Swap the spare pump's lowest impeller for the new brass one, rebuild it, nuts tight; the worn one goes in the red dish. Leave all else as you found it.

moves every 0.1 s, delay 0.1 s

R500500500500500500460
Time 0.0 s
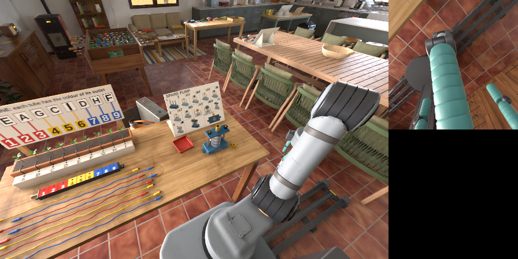C544 R612655355500600500590500543128e578546321

R496499504500505500460
R489497511500513500460
R479494521500526500460
R470491530500540500460
R465490535500549500460
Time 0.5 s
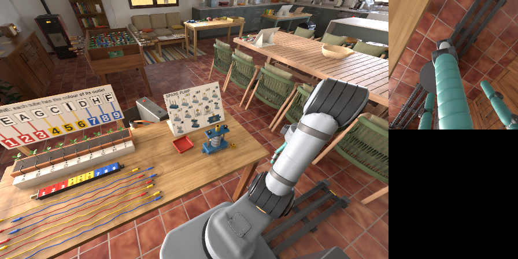C544 R605653361500600500599500515104e574546324

R464489537500554500460
R463489537500555500460
R462489537500556500460
R462489537500556500466
R463489537500556500500
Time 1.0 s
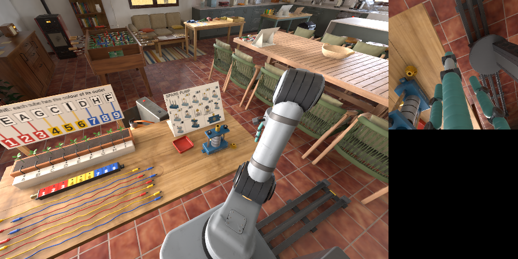C544 R585647381500600500564500423058e560545336

R463489537500556500500
R463489537500555500500
R463489537500556500500
R463490537501556500500
R463490537501556499500
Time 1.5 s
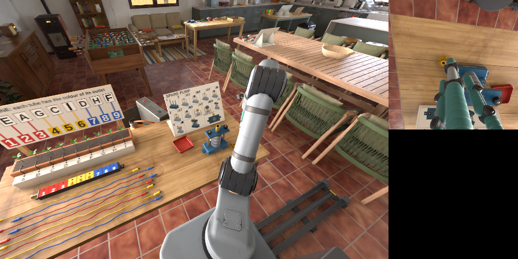C544 R565641402499600499464499407038e546548349

R463490537500556499500
R465491534500555500500
R471493529501552500500
R480496521501543500500
R487499514500529500500
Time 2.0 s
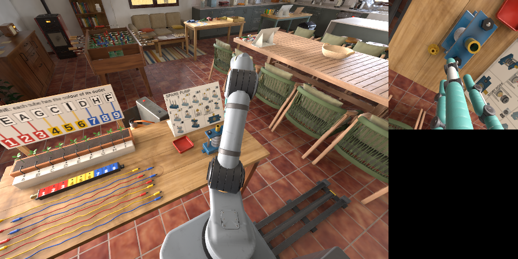C545 R547636420500600500402500481038e534556362

R493500508500516500500
hold
R500500500501501500500
hold
hold
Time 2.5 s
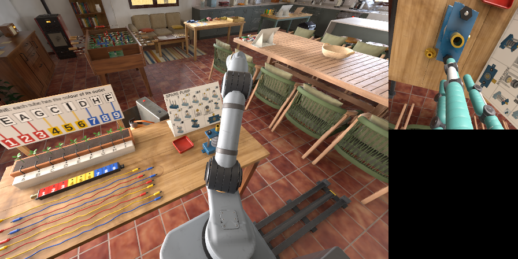C544 R544636423500600500400500502038e531559365

R500501500
R501507499e504499499
R502515497
R504525496
R503531496
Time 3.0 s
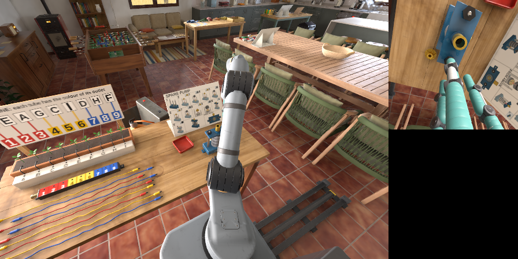C544 R545640422500600500400500502038e532558365

R501530498
R501524499
R501517499
R500511500500500500478
R500506500
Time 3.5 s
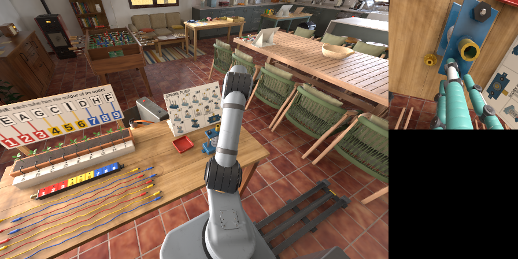C544 R546654421500600500400500502038e532560367

R500503500
R500501500
hold
hold
hold
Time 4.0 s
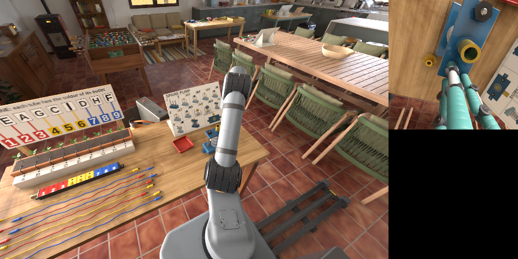C544 R546655421500600500400500502026e532561367

hold
R500500499500475500500
R500500499500450500500
R500500499500441500500
R501500500500441500500
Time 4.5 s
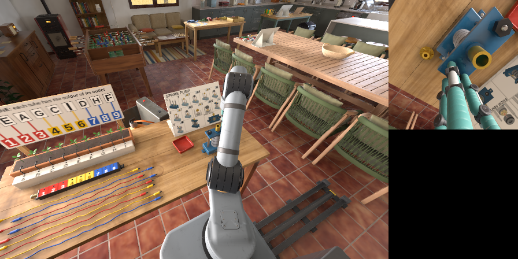C545 R546655421500600500410500456025e533561367

R501500500500440500500
R501500500500440500500
R500500500500441500500
R500500500500441500500
R500500500500440500500
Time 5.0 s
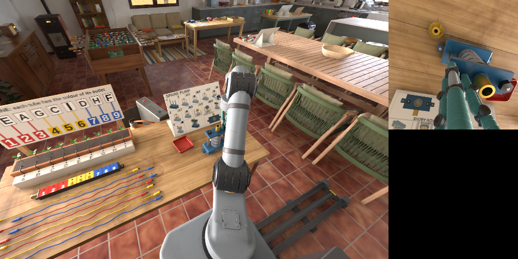C544 R546655421500600500501500400025e536560367

R500500500500441500500
R500500500500441500500
R500500500500441500500
R500500500500441500500
R500500500500441501500
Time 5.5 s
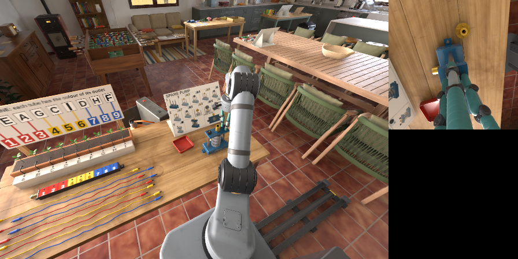C544 R546655421500600500590500457025e538560366

R500500500500440501500
R500500500500441500500
R500500500500441500500
R500500500500441500500
R499500499500441500500
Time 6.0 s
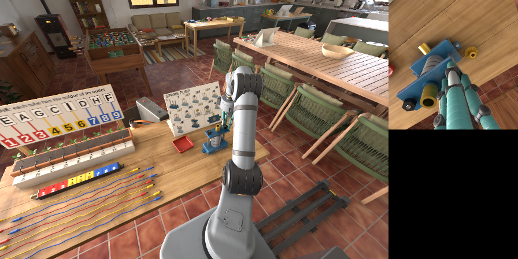C544 R546655421500600500577500563025e540561366

R499500499500441500500
R499500499500441500500
R500500499500440500500
R500500499500440500500e506504499
R500500499500445500510
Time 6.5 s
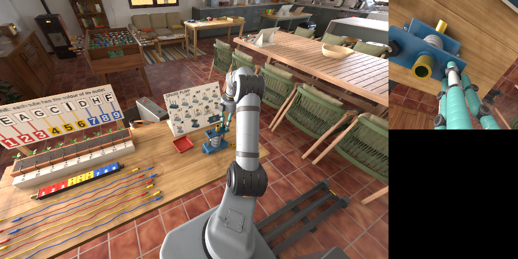C545 R546655421500600500476500597025e542561365

R500500499500466500507
R500500499500488500500
hold
hold
hold
